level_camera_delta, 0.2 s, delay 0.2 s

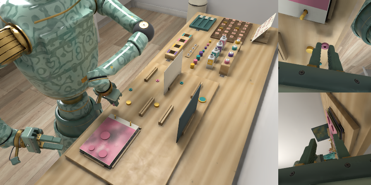R -328 728 496, 99 14 -10, -13 99 6, 40. L -139 751 730, 17 94 29, -86 0 51, 17. Base. Camera 813, -2 69 73, 100 3 0

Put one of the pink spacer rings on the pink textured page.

R500500500 L499474415500500500497 B500500500
